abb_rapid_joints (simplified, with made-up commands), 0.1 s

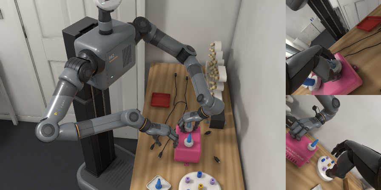R joints 6 66 -43 136 3 -43 50, 484 -137 222, 33 7 -94, 81 49 32, 55, tips 17 11 124, 27 82 125, 6 83 125, -16 83 121. L joints 52 34 -58 81 98 -97 -104, 489 89 124, 0 1 -100, 92 40 0, 41, tips 17 -16 124, 26 -75 125, 6 -73 124, -15 -70 121. Torso joints 770. Base. Camera 891 -936 1284, -42 63 -66, 83 56 0
T_ROB_R: MoveAbsJ [5.9,66.2,-43.0,135.6,3.3,-42.9,49.7], v10, fine, tool0;
T_ROB_R: g_MoveTo 54.6;
T_ROB_R: Set_thumb [16.9,11.4,123.6];
T_ROB_R: Set_index [26.8,82.3,124.9];
T_ROB_R: Set_middle [5.6,82.7,124.7];
T_ROB_R: Set_ring [-15.8,82.7,121.1];
T_ROB_L: MoveAbsJ [52.0,34.5,-57.7,81.4,97.5,-97.2,-104.4], v10, fine, tool0;
T_ROB_L: g_MoveTo 41.1;
T_ROB_L: Set_thumb [16.7,-16.2,123.6];
T_ROB_L: Set_index [26.1,-74.6,124.8];
T_ROB_L: Set_middle [5.6,-73.0,124.5];
T_ROB_L: Set_ring [-14.6,-69.9,121.1];
Set_torso [770.5];
Set_base [0.0,0.0,0.0];

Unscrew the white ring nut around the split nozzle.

T_ROB_R: MoveAbsJ [5.8,66.1,-43.0,135.6,3.0,-42.9,49.7], v20, fine, tool0;
T_ROB_R: g_MoveTo 54.5;
T_ROB_R: Set_thumb [17.0,11.3,123.5];
T_ROB_R: Set_index [26.7,82.4,124.9];
T_ROB_R: Set_middle [5.6,82.0,124.7];
T_ROB_R: Set_ring [-16.2,83.1,121.1];
T_ROB_L: MoveAbsJ [45.0,41.4,-52.9,90.5,97.2,-83.6,-83.2], v400, fine, tool0;
T_ROB_L: g_MoveTo 22.0;
T_ROB_L: Set_thumb [19.7,-46.2,116.6];
T_ROB_L: Set_index [25.0,-57.6,120.8];
T_ROB_L: Set_middle [5.6,-66.0,122.5];
T_ROB_L: Set_ring [-14.7,-68.6,121.1];
Set_torso [771.3];
